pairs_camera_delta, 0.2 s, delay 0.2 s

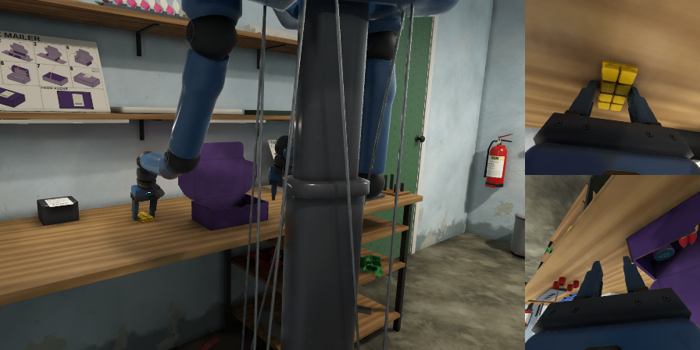R 66 78 1377, -6 79 62, -100 -1 -9, 38. L -458 154 1410, -19 91 36, -76 9 -64, 58. Base. Camera 424, 2 -98 -17

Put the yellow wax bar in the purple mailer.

R: position x=+0 y=+0 z=+0 | L: position x=+0 y=-8 z=-2 grip=-13 | base forward=+0 left=+0 turn_left=+0.0
